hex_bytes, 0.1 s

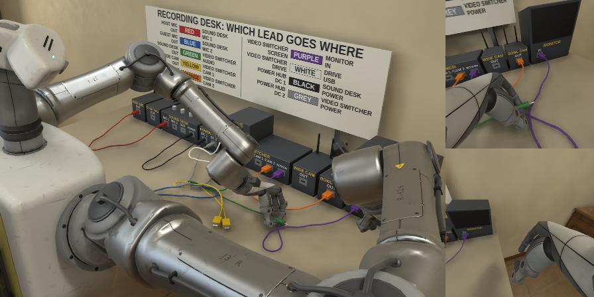R 301 518 689, -6 91 42, 99 0 13, 10, tips 17 32 122, 18 69 124, 7 47 80, -11 43 71. L 153 740 1005, 32 91 -28, -66 0 -75, 0, tips 18 -40 121, 19 -62 123, 7 -47 70, -11 -45 62. Base. Camera 1609, 0 45 89, 100 0 0

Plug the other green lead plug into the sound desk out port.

800800800800800800E7B80080080080080080080080080080080080083880478A800800800FFF8008008008008008008007F37F4800800800800800800
